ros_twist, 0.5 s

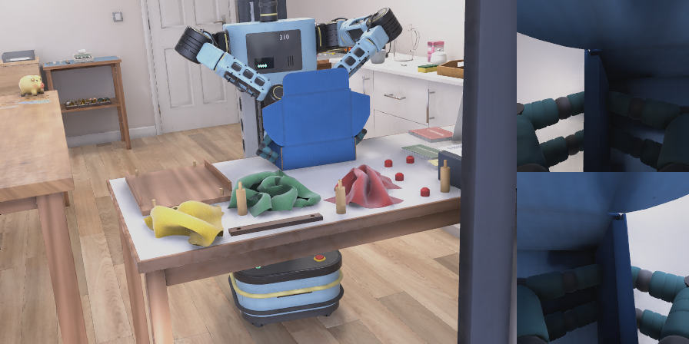R 579 -96 11, 61 -14 -78, 5 -97 22, 4, tips 18 -6 106, 19 14 107, -19 11 106, -19 -10 103. L 558 125 16, 56 16 -81, 7 -99 -15, 4, tips 19 8 108, 19 -13 108, -19 -9 108, -19 11 105. Base. Camera 2248 -413 491, -95 14 -28, 17 98 -7

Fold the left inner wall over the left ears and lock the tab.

right_twist: {linear: {x: 0.001, y: -0.001, z: 0.012}, angular: {x: 0.02, y: 0.02, z: 0.00}}
right_gripper: {position: 0.011}
right_thumb: {thumb_x: 0.000, thumb_y: -0.021, thumb_z: 0.010}
right_index: {index_x: 0.000, index_y: 0.037, index_z: 0.023}
right_middle: {middle_x: 0.000, middle_y: 0.031, middle_z: 0.018}
right_ring: {ring_x: 0.000, ring_y: -0.020, ring_z: 0.007}
left_twist: {linear: {x: 0.000, y: -0.002, z: 0.008}, angular: {x: -0.02, y: 0.00, z: 0.00}}
left_gripper: {position: 0.012}
left_thumb: {thumb_x: 0.000, thumb_y: 0.019, thumb_z: 0.008}
left_index: {index_x: 0.000, index_y: -0.028, index_z: 0.015}
left_middle: {middle_x: 0.000, middle_y: -0.021, middle_z: 0.012}
left_ring: {ring_x: 0.000, ring_y: 0.017, ring_z: 0.005}
cmd_vel: {linear: {x: 0.000, y: 0.000}, angular: {z: 0.000}}
